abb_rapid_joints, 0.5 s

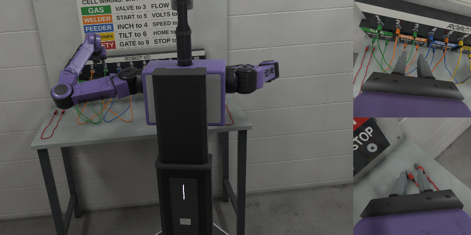R joints 82 30 83 103 2 106 67, 586 -108 871, 66 -25 -71, -36 -93 0, 30. L joints 108 118 104 131 56 93 -3, 391 499 1107, 69 16 -71, 23 -97 0, 30. Torso joints 700. Base. Camera -1446 -211 1628, 90 16 -41, 15 -99 -6
T_ROB_R: MoveAbsJ [82.0,29.9,82.9,103.3,2.3,105.7,66.9], vmax, fine, tool0;
T_ROB_R: g_MoveTo 30.2;
T_ROB_L: MoveAbsJ [108.5,118.5,104.5,131.2,56.4,93.4,-2.6], vmax, fine, tool0;
T_ROB_L: g_MoveTo 30.2;
Set_torso [700.4];
Set_base [0.0,0.0,0.0];

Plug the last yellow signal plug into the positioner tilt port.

T_ROB_R: MoveAbsJ [80.3,18.8,81.6,92.3,1.1,109.0,70.2], vmax, fine, tool0;
T_ROB_L: MoveAbsJ [108.5,119.1,104.7,131.1,56.6,93.6,-3.3], vmax, fine, tool0;
Set_base [0.1,0.0,0.0];
